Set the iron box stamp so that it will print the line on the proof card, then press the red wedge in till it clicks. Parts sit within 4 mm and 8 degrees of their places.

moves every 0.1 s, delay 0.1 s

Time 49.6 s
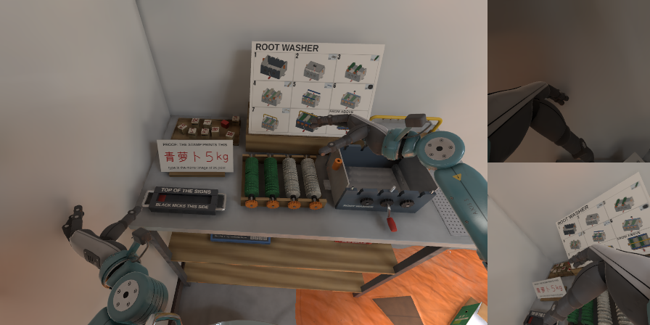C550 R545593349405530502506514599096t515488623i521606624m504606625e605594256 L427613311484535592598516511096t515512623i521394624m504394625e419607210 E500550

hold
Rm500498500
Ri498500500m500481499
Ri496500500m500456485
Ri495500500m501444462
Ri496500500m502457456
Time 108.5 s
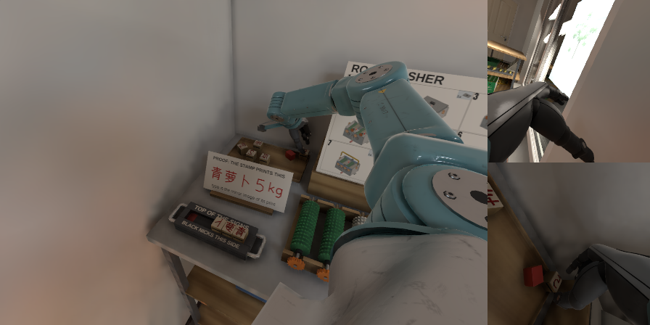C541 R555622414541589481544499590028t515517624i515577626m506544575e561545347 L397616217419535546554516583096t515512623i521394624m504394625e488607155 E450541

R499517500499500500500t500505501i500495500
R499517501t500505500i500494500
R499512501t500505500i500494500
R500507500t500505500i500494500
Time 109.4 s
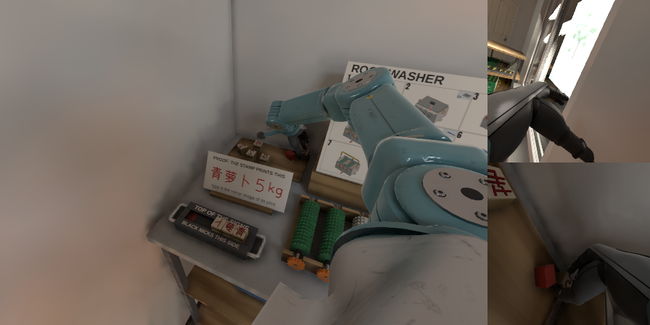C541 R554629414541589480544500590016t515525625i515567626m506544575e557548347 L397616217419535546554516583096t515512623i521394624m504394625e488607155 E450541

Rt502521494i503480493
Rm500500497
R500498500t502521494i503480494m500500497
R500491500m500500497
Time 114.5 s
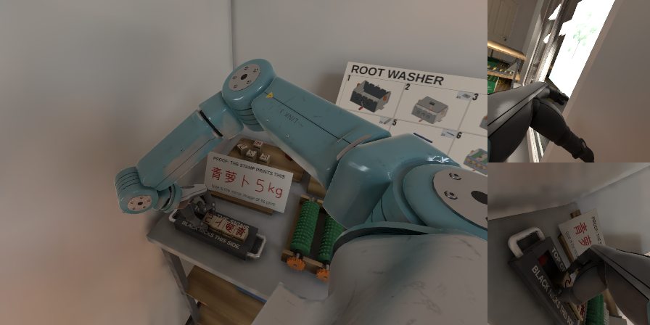C541 R478625340541589482542500591016t516525625i516567626m507545562e506543343 L397616217419535546554516583096t515512623i521394624m504394625e488607155 E450541

R500497500t500498500i500502500
R500491500t500496500i500504500
R500483500t500491500i500509500m500499505
R502472504500498500500t499493500i499508500m500498507
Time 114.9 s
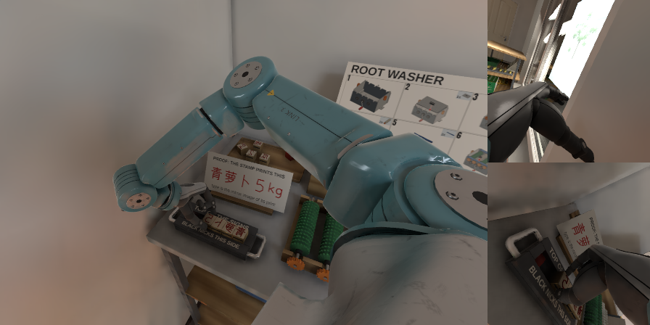C541 R478623340541589482542500591020t516522625i516570626m507545562e506542343 L397616217419535546554516583096t515512623i521394624m504394625e488607155 E450541

R504464511501495501500m500499508e515474505
R507459524501490503500m500500506e525469507
R510458537502486505500m500500505
R513463547502483505500
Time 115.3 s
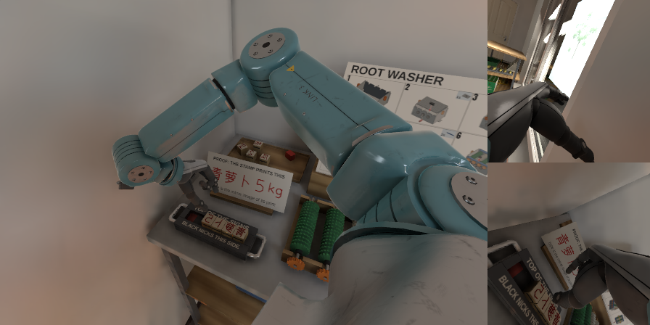C541 R480605349539591488529500596029t515516625i516577626m507544572e518529346 L397616217419535546554516583096t515512623i521394624m504394625e488607155 E450541

R515469553501482505500
R516477556501482506500t500501500
R516483558501481507500
R517489560501481506500
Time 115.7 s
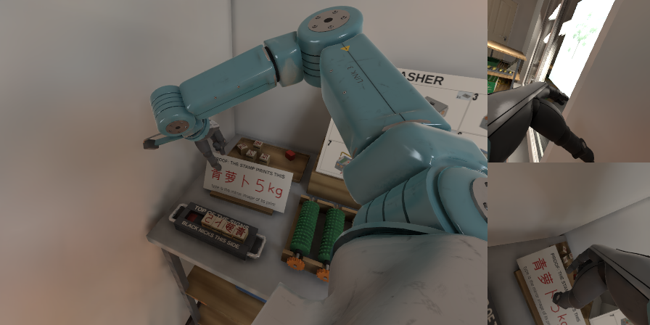C541 R486595373532595499503500600029t515517625i516577626m507543574e540526348 L397616217419535546554516583096t515512623i521394624m504394625e488607155 E450541

R517493561500481506500e548518499
R517500561500481507500
R518508561500481507500m500500501
R516518559499481506500
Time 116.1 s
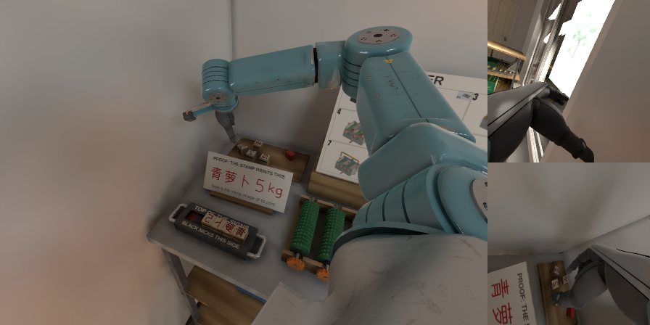C541 R493594398523597506476500597028t515517625i516577626m507543574e556533347 L397616217419535546554516583096t515512623i521394624m504394625e488607155 E450541

R515528555498481506500
R512537546498484506500
R510542536499487505500
R505542523500491504500
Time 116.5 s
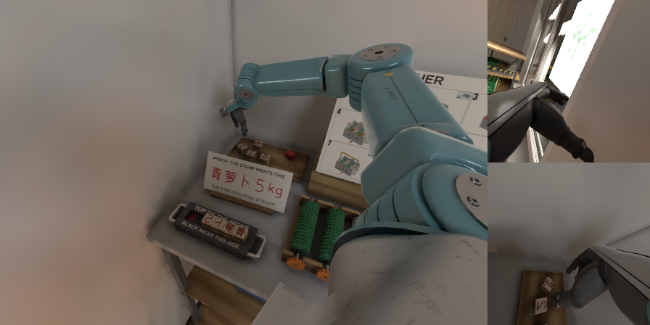C541 R499608418514599507454500589028t515517625i515577626m507543574e556539348 L397616217419535546554516583096t515512623i521394624m504394625e488607155 E450541

R502538513500495502500
R500530506500498501500e486510503
R500522503e489506502
R500512501
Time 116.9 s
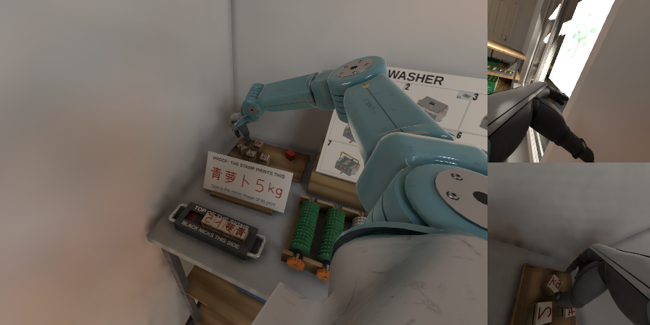C541 R499620422512599508450499587028t515517625i515577626m507543574e552543349 L397616217419535546554516583096t515512623i521394624m504394625e488607155 E450541

hold
hold
hold
R497509499t500506500i500493500
R494516498499500500500
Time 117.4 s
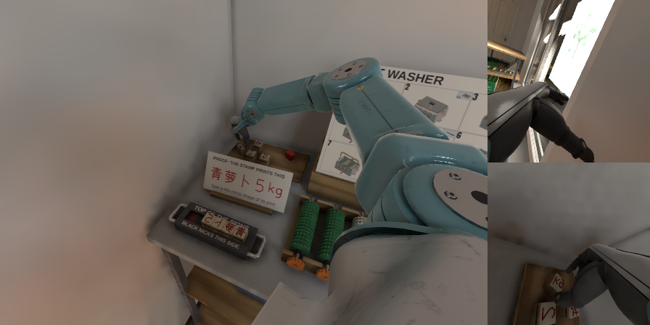C541 R499622422512599508450499587028t515517625i515577626m507543574e550544349 L397616217419535546554516583096t515512623i521394624m504394625e488607155 E450541

R495517498i500493500
R497512499t500505499i500493499
R500506500t500505500i500493500
Ri500493500
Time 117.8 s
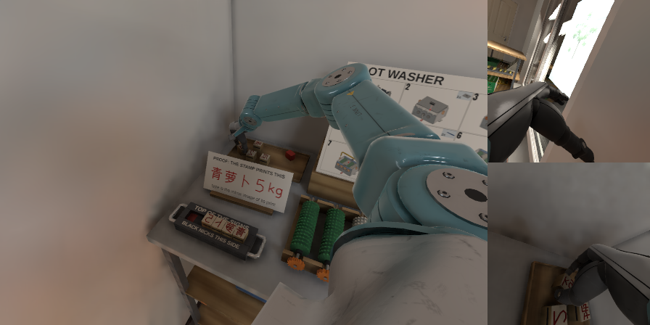C541 R498628421512599507450500587018t515523625i516569626m507543574e547547349 L397616217419535546554516583096t515512623i521394624m504394625e488607155 E450541

Rt499500500i500499500
Rt500507498i501492497m500500498
Rt501515496i502485495m500500497
Rt502520494i503481493
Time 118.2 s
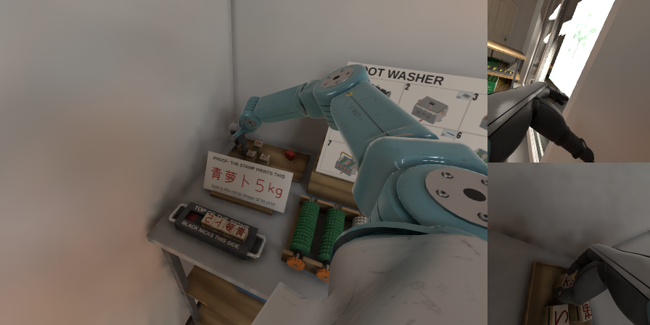C541 R498629421512599507450500587016t515524625i515566626m507543574e547547349 L397616217419535546554516583096t515512623i521394624m504394625e488607155 E450541

Rm500500497
Rt502520494i503481494m500500497
R500499500m500500497
R500492500m500500497
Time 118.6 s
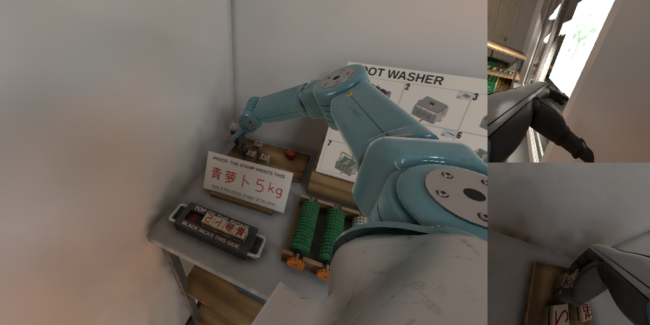C541 R498629421512599507450500587013t515526624i516565625m507543570e547547349 L397616217419535546554516583096t515512623i521394624m504394625e488607155 E450541

R500482500
R500472498501499500500t502519495m500500497
R499463495501498501500
R496455487500490500500m500500497
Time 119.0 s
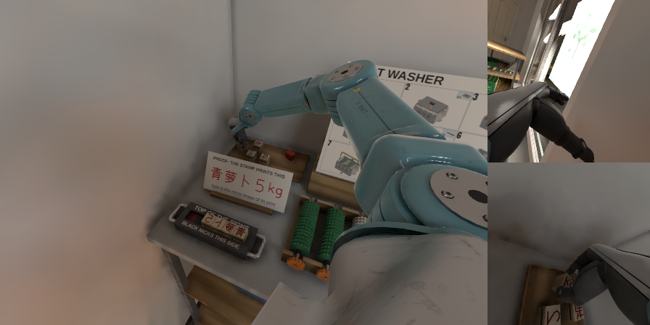C541 R498620421512599508449499586013t515526624i516565625m507543567e553543349 L397616217419535546554516583096t515512623i521394624m504394625e488607155 E450541

R494450479500480500500e528482494
R491454470500473500500e530486492
R489462464499471500500m500501498
R488471461499470499500
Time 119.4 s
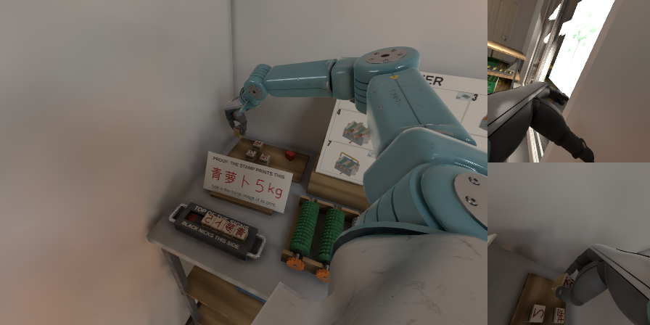C541 R494600411508599512427498568013t515526624i516565625m507543564e565537345 L397616217419535546554516583096t515512623i521394624m504394625e488608155 E450541

R487475460500469499500
R487481459500469500500
R487486458499469500500
R486490458499470499500
